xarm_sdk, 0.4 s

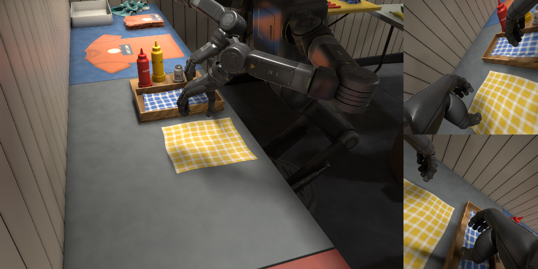R 368 112 145, 3 0 -100, 100 -8 3, 50, tips 15 14 124, 21 79 125, 4 79 125, -13 80 121, -28 82 109. L 429 310 143, 3 -1 -100, -87 49 -3, 50, tips 15 -14 125, 21 -79 126, 4 -80 125, -13 -80 121, -28 -82 109. Base. Camera 638 1190 688, -20 -80 -57, -97 24 0
right.set_servo_cartesian([367.7, 111.8, 144.5, 178.4, 0.1, 85.4])
right.set_gripper_position(443)
right.move_thumb(15.1, 14.1, 124.4)
right.move_index(21.3, 79.1, 125.0)
right.move_middle(3.9, 79.2, 125.2)
right.move_ring(-12.7, 79.7, 121.4)
right.move_little(-27.9, 82.0, 108.8)
left.set_servo_cartesian([428.8, 309.7, 143.4, -178.3, 0.2, -119.4])
left.set_gripper_position(447)
left.move_thumb(15.0, -13.9, 124.5)
left.move_index(21.2, -78.9, 125.8)
left.move_middle(3.8, -79.7, 125.5)
left.move_ring(-12.7, -79.9, 121.4)
left.move_little(-27.8, -81.8, 109.1)
base.move(0.0, 0.0, 0.0)

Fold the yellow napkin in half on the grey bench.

right.set_servo_cartesian([386.3, 158.9, 150.3, 178.2, -0.2, 100.8])
right.set_gripper_position(440)
right.move_thumb(15.5, 14.2, 123.8)
right.move_index(21.2, 78.6, 125.7)
right.move_middle(3.9, 79.3, 125.1)
right.move_ring(-12.8, 79.9, 121.5)
right.move_little(-28.0, 81.3, 109.3)
left.set_servo_cartesian([393.2, 367.1, 149.8, -178.5, -0.1, -105.0])
left.set_gripper_position(442)
left.move_thumb(15.1, -13.9, 124.5)
left.move_index(21.2, -79.1, 125.8)
left.move_middle(3.8, -80.1, 125.5)
left.move_ring(-12.2, -79.7, 121.8)
left.move_little(-27.4, -81.9, 109.2)
